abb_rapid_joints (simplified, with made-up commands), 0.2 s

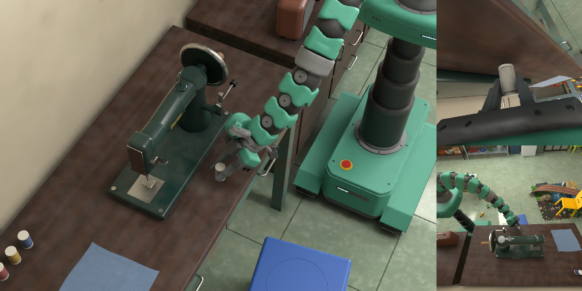R joints 47 24 -27 15 -67 7 109, 767 -285 48, 55 -47 -69, 65 76 1, 27. Torso joints 352. Camera 1637 207 1555, -51 -29 -81, -47 88 -1
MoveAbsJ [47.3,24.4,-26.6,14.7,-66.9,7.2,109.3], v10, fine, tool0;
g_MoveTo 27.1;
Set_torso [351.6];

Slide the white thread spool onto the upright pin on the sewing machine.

MoveAbsJ [40.6,22.1,-22.6,16.5,-63.0,5.9,105.2], v300, fine, tool0;
g_MoveTo 17.4;
